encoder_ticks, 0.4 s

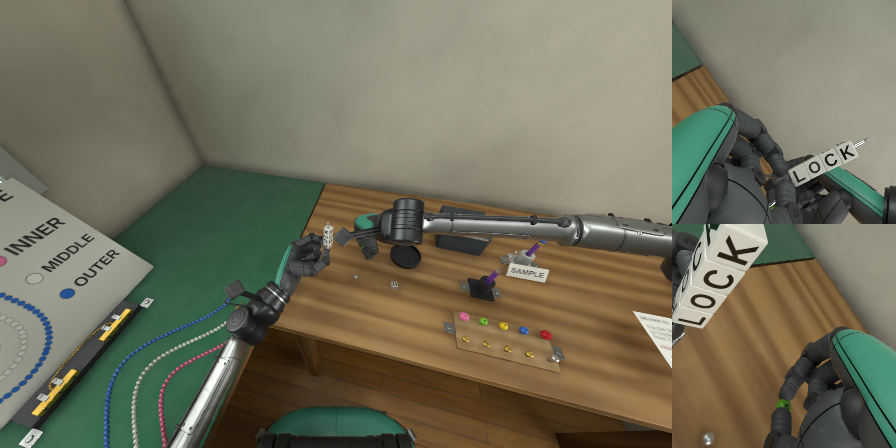R joints 90 45 -102 116 41 -59 71, 492 -68 831, 0 1 -100, 96 28 0, 2, tips 18 34 106, 19 56 109, 7 45 64, -10 42 58, -22 41 52. L joints -11 8 -14 111 112 -23 -10, 451 12 892, 26 -95 19, -97 -26 1, 0, tips 18 -37 106, 19 -56 109, 7 -44 67, -10 -42 60, -22 -41 54. Torso joints 230. Base. Head 0 38. Camera 147 0 1281, 69 0 -72, 0 -100 0
3066,2562,893,3363,2518,1374,2850,2,18,34,106,19,56,109,7,45,64,-10,42,58,-22,41,52,1928,2140,1890,3316,3325,1790,1929,0,18,-37,106,19,-56,109,7,-44,67,-10,-42,60,-22,-41,54,230,0,0,2048,2049,2480

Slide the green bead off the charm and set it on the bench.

2992,2534,857,3293,2411,1426,2900,0,18,37,104,20,51,106,7,45,64,-10,41,58,-21,41,52,1928,2142,1889,3319,3324,1792,1931,0,18,-40,105,19,-53,107,7,-44,66,-10,-42,60,-22,-41,54,229,0,0,2048,2049,2480
